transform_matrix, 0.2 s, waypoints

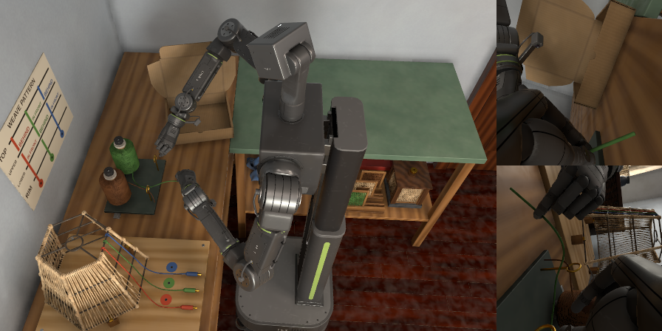R 500 -163 131, 58 14 -80, -6 99 13, 8, tips 13 25 105, 13 53 105, 5 37 63, -8 34 55, -18 33 50. L 411 -67 78, 51 -29 -81, -4 93 -35, 0, tips 12 -35 106, 14 -43 105, 6 -37 57, -8 -35 50, -18 -34 45. Base. Camera 105 819 1358, 5 -61 -79, -100 -7 0
right matrix: -0.810 -0.064 0.583 0.500 0.023 0.990 0.140 -0.163 -0.586 0.127 -0.800 0.131; gripper: 0.008; thumb: 0.013 0.025 0.105; index: 0.013 0.053 0.105; middle: 0.005 0.037 0.063; ring: -0.008 0.034 0.055; little: -0.018 0.033 0.050
left matrix: -0.862 -0.037 0.506 0.411 -0.209 0.935 -0.288 -0.067 -0.462 -0.354 -0.813 0.078; gripper: 0.000; thumb: 0.012 -0.035 0.106; index: 0.014 -0.043 0.105; middle: 0.006 -0.037 0.057; ring: -0.008 -0.035 0.050; little: -0.018 -0.034 0.045
base: 0.000 0.000 0.000

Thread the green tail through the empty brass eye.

right matrix: -0.816 -0.086 0.571 0.510 -0.019 0.992 0.123 -0.176 -0.577 0.089 -0.812 0.132; index: 0.013 0.054 0.105; middle: 0.005 0.037 0.062
left matrix: -0.899 -0.196 0.393 0.424 -0.318 0.907 -0.277 -0.059 -0.302 -0.374 -0.877 0.090; thumb: 0.013 -0.043 0.103; index: 0.015 -0.035 0.103; middle: 0.005 -0.037 0.057; ring: -0.008 -0.034 0.051; little: -0.018 -0.033 0.046
